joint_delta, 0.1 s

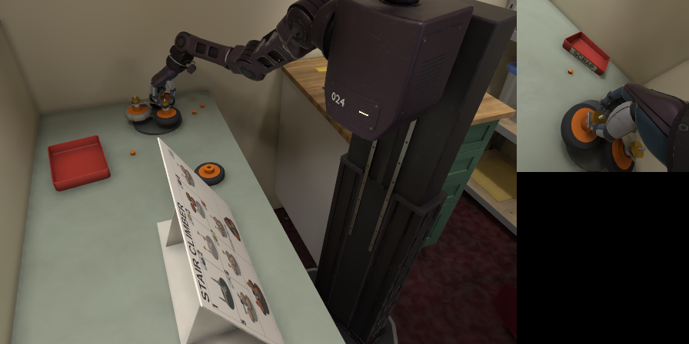R joints -15 47 66 51 61 -69 -58, 196 -680 106, -1 0 -100, 95 -32 -1, 19, tips 14 24 104, 20 56 105, 4 54 105, -8 33 50, -18 33 45. Torso joints 802. Base. Camera 629 371 746, -47 -60 -65, -80 61 2

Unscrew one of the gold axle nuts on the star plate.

R491477507546475518573504t500498500i500503500m500503500r500500501l500500501
